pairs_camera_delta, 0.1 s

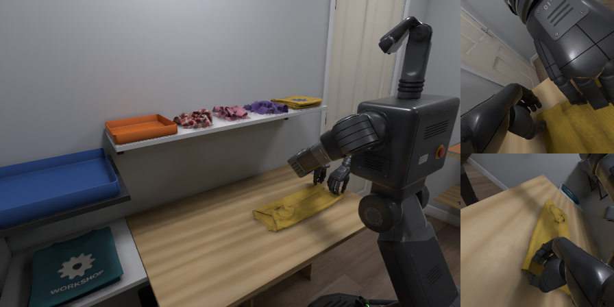R 568 199 1333, 4 94 35, -87 20 -44, 26, tips 15 26 125, 21 67 126, 4 68 125, -13 68 122, -28 70 109. L 495 161 1446, -1 91 42, -81 24 -54, 26, tips 15 -26 125, 21 -67 126, 4 -67 125, -13 -68 122, -27 -70 110. Base. Camera 1493, -5 -94 -35

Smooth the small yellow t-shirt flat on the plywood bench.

R: position x=+0 y=+4 z=+1 grip=+1 thumb thumb_x=+0 thumb_y=+0 thumb_z=+0 index index_x=+0 index_y=+0 index_z=+0 middle middle_x=+0 middle_y=+0 middle_z=+0 ring ring_x=+0 ring_y=+0 ring_z=+0 little little_x=+0 little_y=+0 little_z=+0 | L: position x=+0 y=+4 z=+2 grip=-1 index index_x=+0 index_y=+0 index_z=+0 middle middle_x=+0 middle_y=+0 middle_z=+0 ring ring_x=+0 ring_y=+0 ring_z=+0 little little_x=+0 little_y=+0 little_z=+0 | base forward=+0 left=+0 turn_left=+0.0
